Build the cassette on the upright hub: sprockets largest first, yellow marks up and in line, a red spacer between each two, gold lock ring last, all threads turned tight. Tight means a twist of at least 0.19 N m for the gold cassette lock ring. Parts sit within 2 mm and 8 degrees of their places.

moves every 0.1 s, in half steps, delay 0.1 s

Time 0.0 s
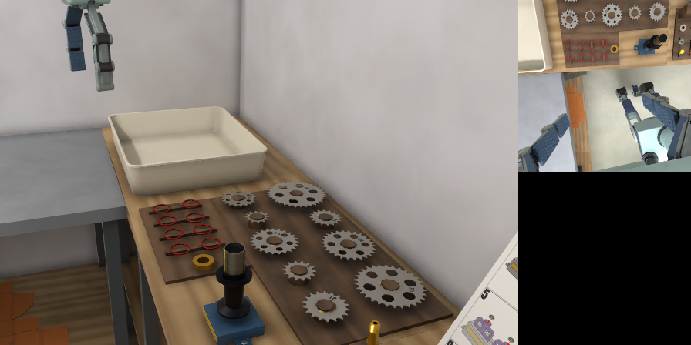C524 R435551454500600500554500416138e406491371

hold
B501501499
B503505497
B505510495
B508516493
B511520490
B513524488
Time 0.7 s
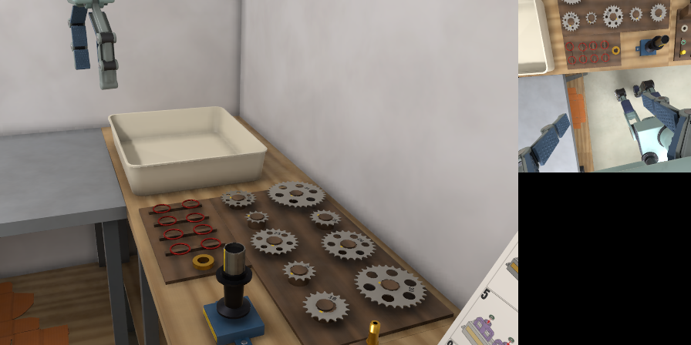C524 R436551457500600500553500415138e406491375

B515528486
B516531485
B518533483
B518534482
B519535482
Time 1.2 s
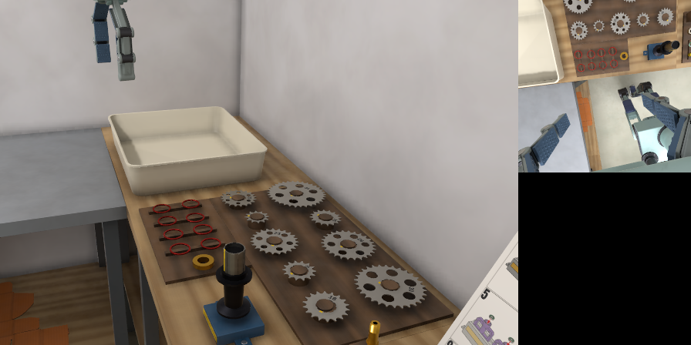C524 R441551473500600500548500412138e406491392

B519536482
B519535482
B519534483
B517531485
B515529486
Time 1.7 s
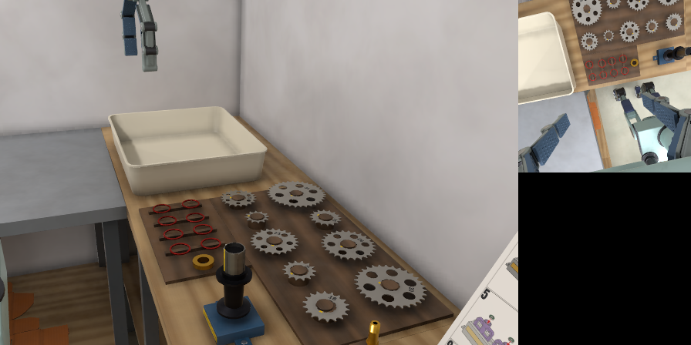C524 R448551491500600500542500409138e408491413

B514525487
B512522488
B509517491
B506513494
B504508496
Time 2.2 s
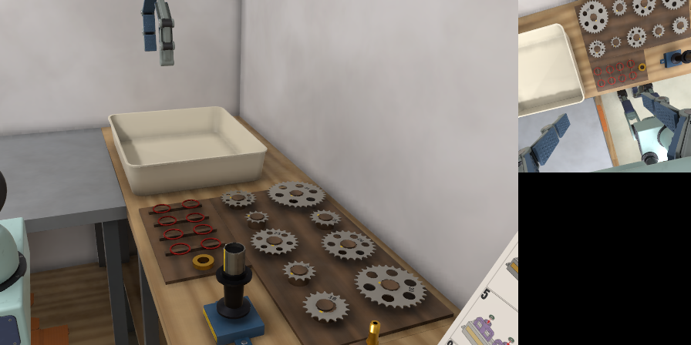C524 R454551503500600500538500407138e410491427

hold
hold
hold
hold
hold
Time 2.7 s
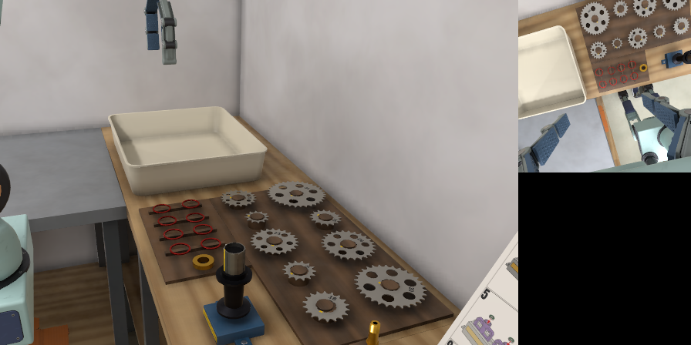C524 R454551505500600500537500407138e410491429

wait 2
R500502500
Re500488500
Re499480498
Re499474498
Re499470498
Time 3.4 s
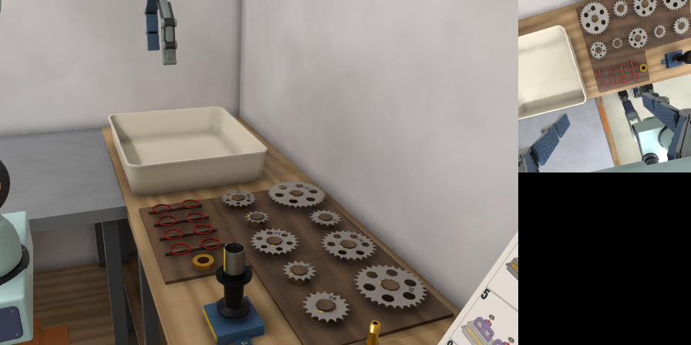C524 R454551505500600500537500407138e410489429

Re499464498
Re500462500
Re500460500
Re500458500
Re502460500
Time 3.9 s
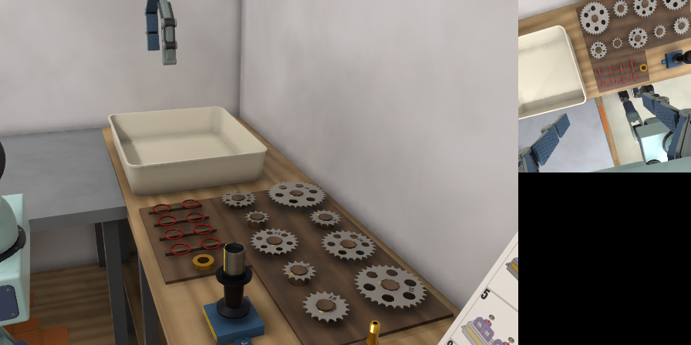C524 R454551505500600500537500407138e410479429

Re501462502
Re501466502
Re501468502
Re501472502
R500498500e501478502
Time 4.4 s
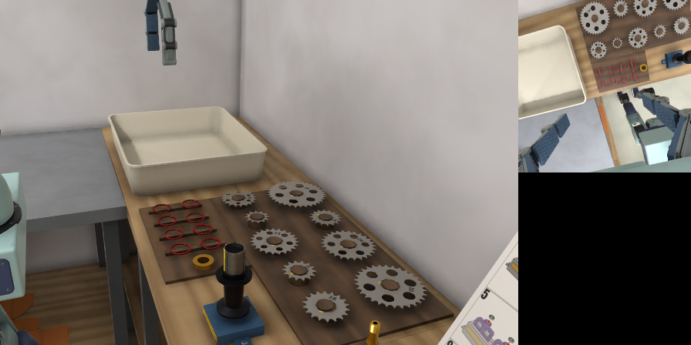C524 R454552505500600500537500407138e411469429

Re501486502
hold
hold
hold
hold
R514512503
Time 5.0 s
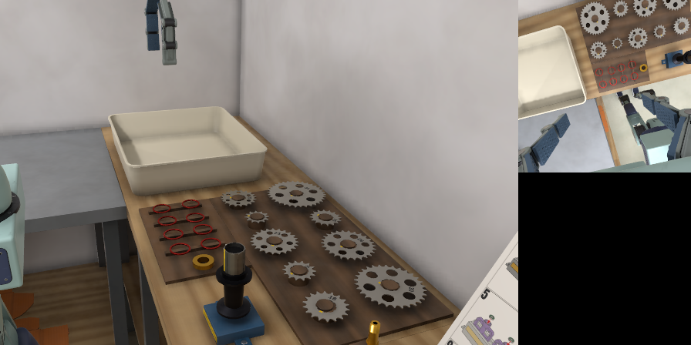C524 R454551505500600500537500407138e411466430

R529530509
R552552515
R568568517
R576576519
R575578521
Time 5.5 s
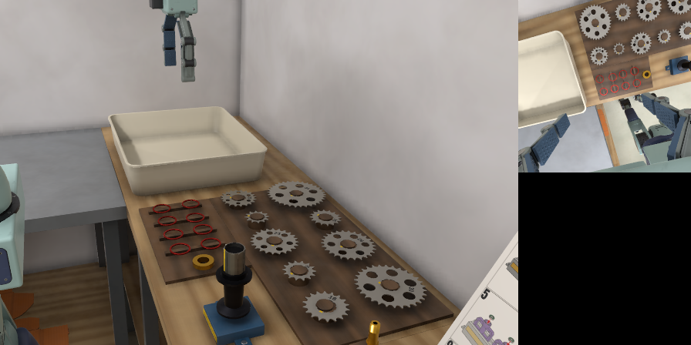C524 R463560507500600499537500407138e418469437

R575578521502498499500
R576580519
R578580520
R577580522
R576578519
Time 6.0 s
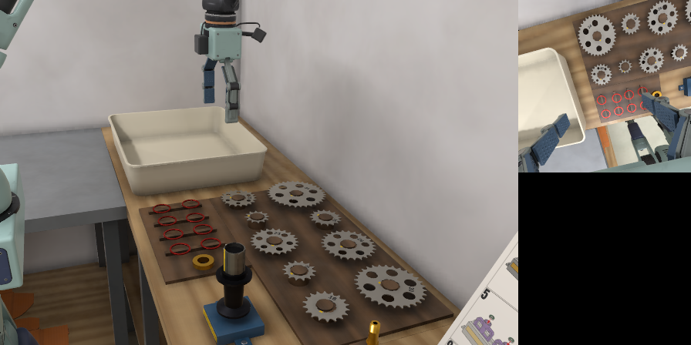C524 R485584513499600499538500408138e435481450

R574578519500498498500
R573580521
R573580521
R574582519
R574582519
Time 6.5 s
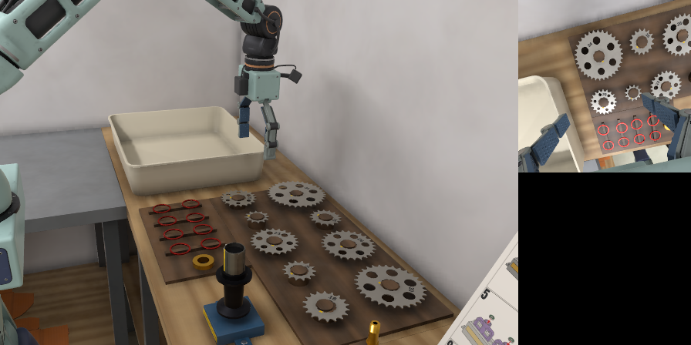C524 R505606518499600499539499408138e451500461

R571584520
R565580519502498499500
R548566514
R527544509
R513522505503500497500
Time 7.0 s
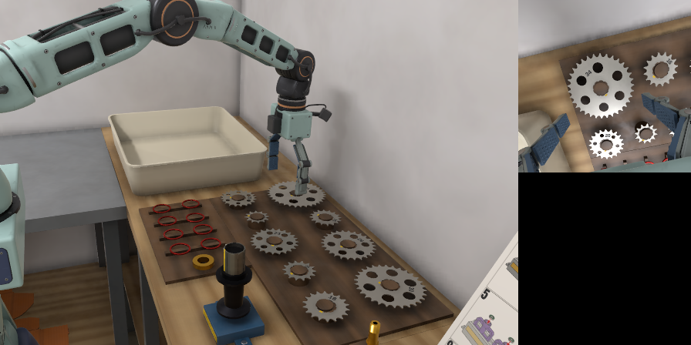C524 R523628523499600499540499408138e463527467

hold
hold
hold
R494514499
R489528495
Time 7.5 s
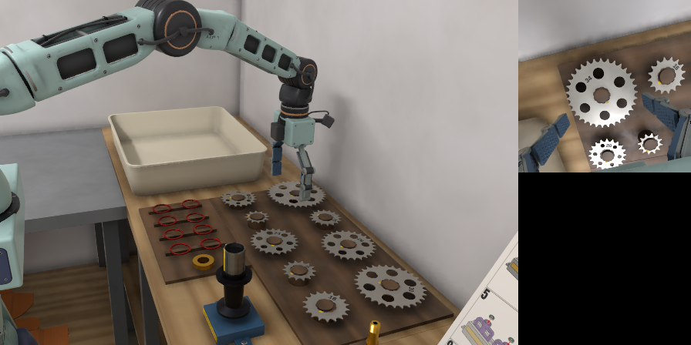C524 R524631523500600500540500408138e464530467

R493532496
R498526500
R500518500
hold
R500500500
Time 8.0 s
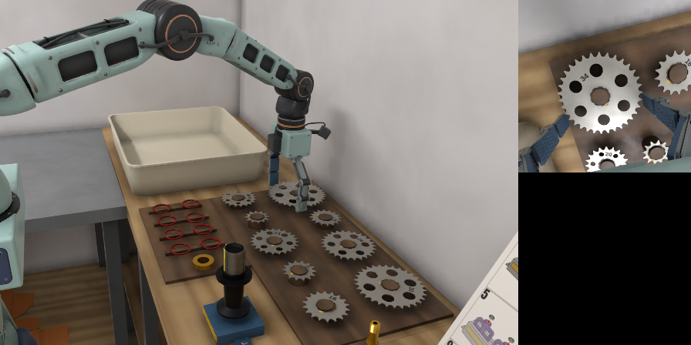C524 R523638523500600500540500408138e464532468

hold
R500500500500500500489
hold
hold
hold
hold
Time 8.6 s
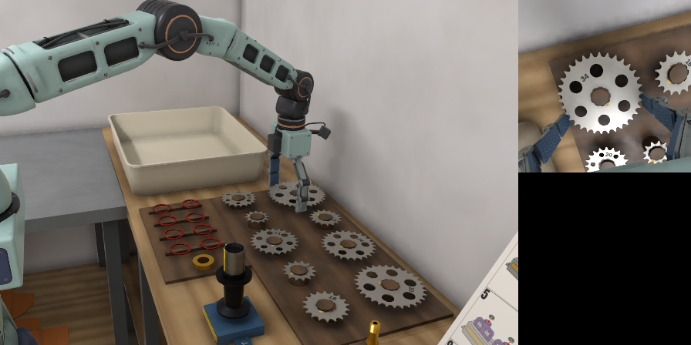C524 R523638523500600500540500408134e464532468

R500490498
R500478494500500500490
R498462468500504500500
R494452441500508500500
R495446420500512500500
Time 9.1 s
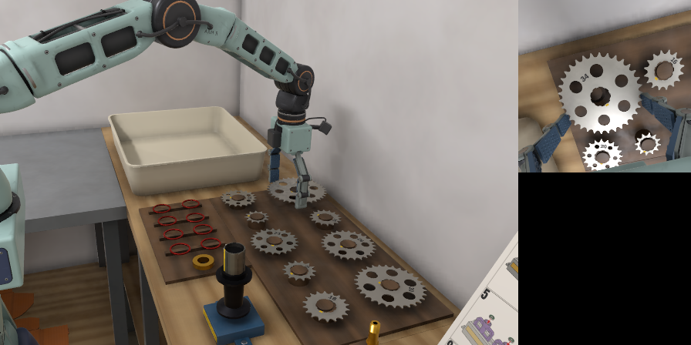C524 R523632518500600500538500408134e464526466

R494450410500512500500
R492456407500512502500
R492456407498512501500
R495458406498512501500
R492460407500512502500
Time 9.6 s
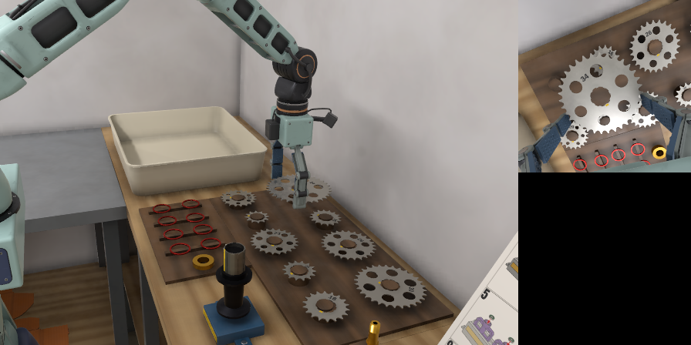C524 R521619493501600501527500404134e460503452

R493462403500512502500
R493462405498512501500
R493462403498512500500
R493464403498512500500
R493466403500512502500
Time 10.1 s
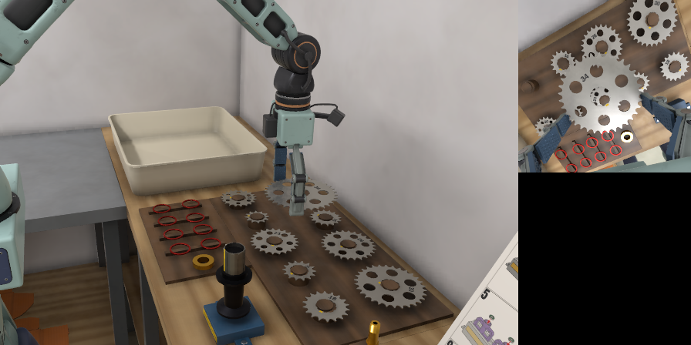C524 R519609466501600500516500401134e454488437

R495468406500512502500
R493468403498512501500
R492470401498512500500
R493474403500512500500
R495478406500512502500
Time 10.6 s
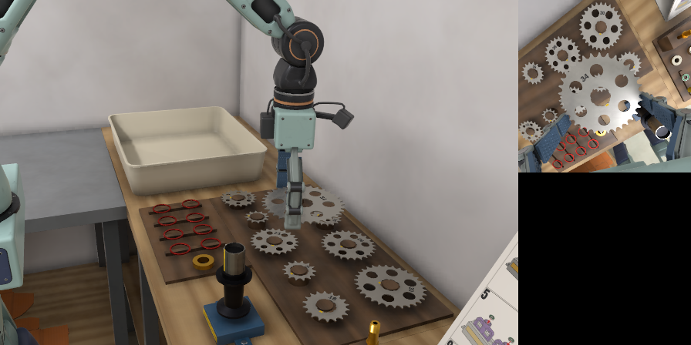C524 R517600440501600500504500400134e447479425

R496490427500510502500
R497502456498506500500
R499504479
R500500494
hold
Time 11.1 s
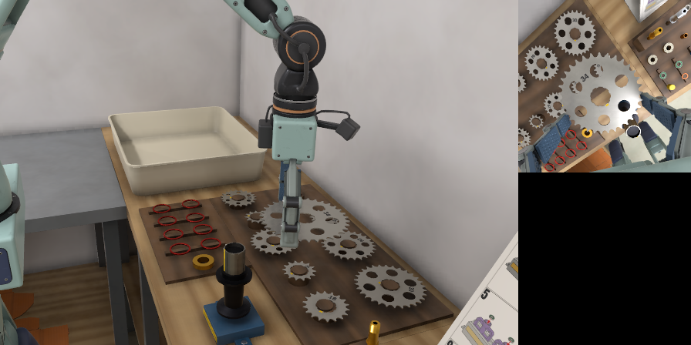C524 R516599426500600500498500400134e445477419

hold
R487500495500500498500
R470500488501500496500
R449500481501502494500
R432502475500502492500
R424506473500500492500
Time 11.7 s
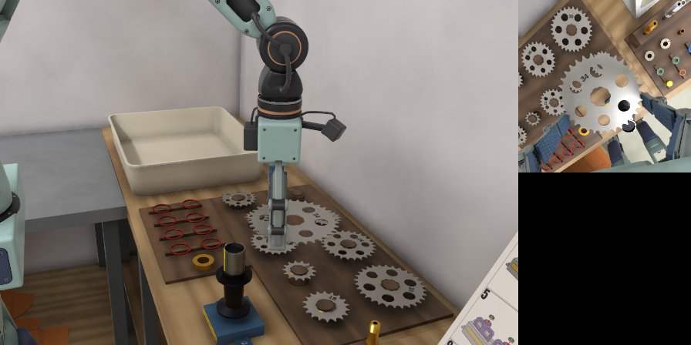C524 R512599424502600500498500400134e440473417

R422510472500500492500
R430518474500500494500
R437524478500500494500
R460524486499500496500
R481520493499500498500
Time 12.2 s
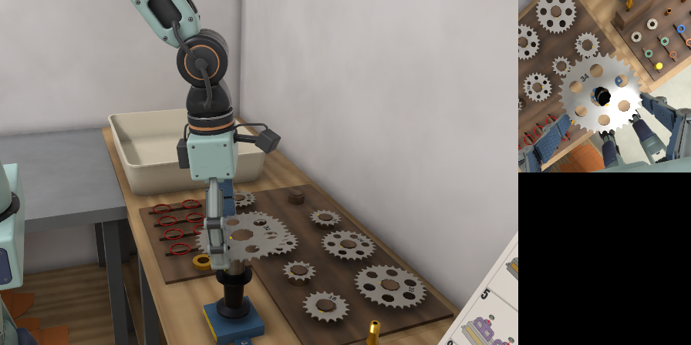C524 R490603416511599501497501400134e425467414

R493512496
R498502500
hold
hold
R504502501
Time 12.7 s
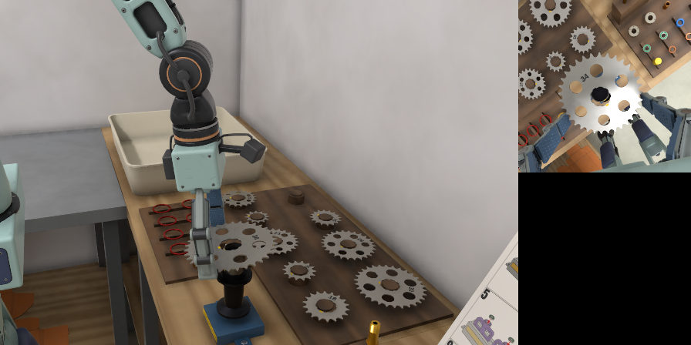C524 R488606415512599500497500400134e425467414

R508506500
R506506500
R504502501
R504500501
R506500500
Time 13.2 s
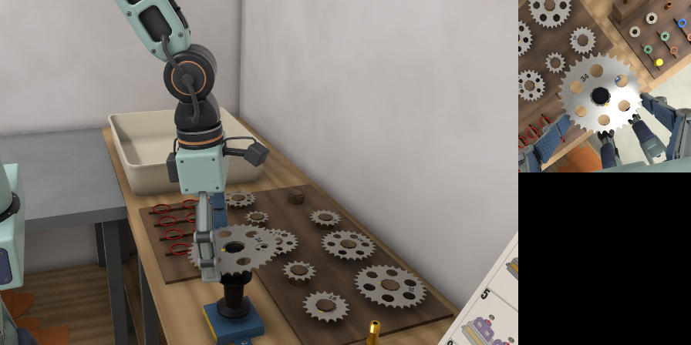C524 R489607415512599500497500400134e427468414

R504500499501500502500
R504502501500500506500
R502506500499498510500
R500514502501498513500
R498530501501500511500
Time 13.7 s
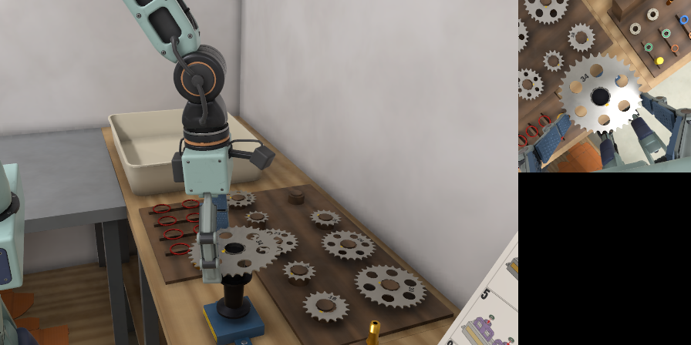C524 R489608415506600500498500400134e430469414

R500540502500500508500
R500532500
R500516500
hold
hold
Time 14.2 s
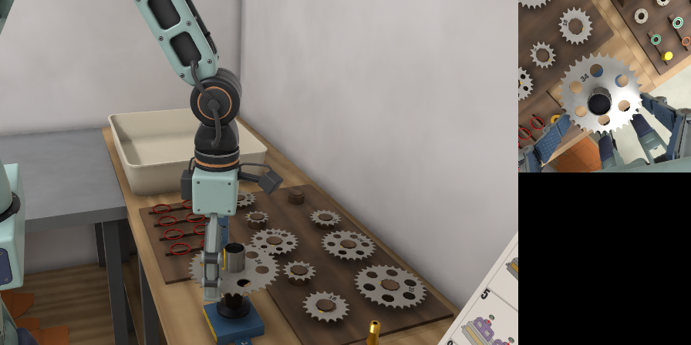C524 R489616415500600501498501400134e439473414

hold
R500500500500500500510
hold
R500494500
R500484500
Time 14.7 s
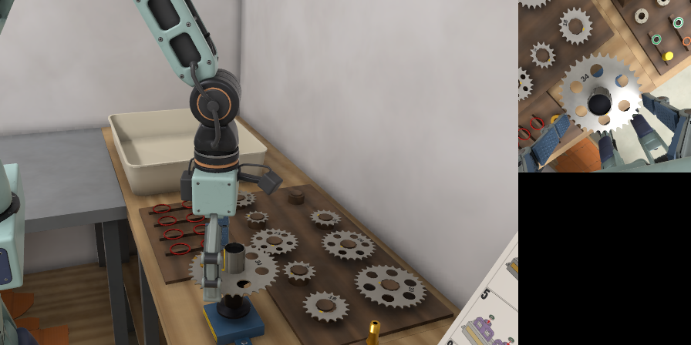C524 R489616415500600501498501400138e439473415

R498464500
R500438500
R498436518500502500500
R493454552500506500500
R489482578500510502500
